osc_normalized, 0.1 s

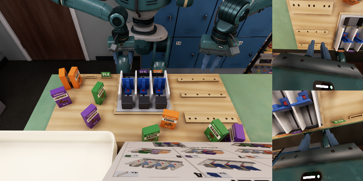R 342 -27 968, -1 1 -100, 21 -98 -1, 54. L 399 330 1043, 0 0 -100, 0 -100 0, 21. Base. Camera 903 164 1447, -63 -15 -76, -21 98 -1

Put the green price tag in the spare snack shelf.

[0.037, -0.155, -0.020, -0.005, -0.006, -0.007, 0.02, 0.000, 0.000, 0.000, 0.000, 0.000, 0.000, 0.61, 0.000, 0.000, 0.000]
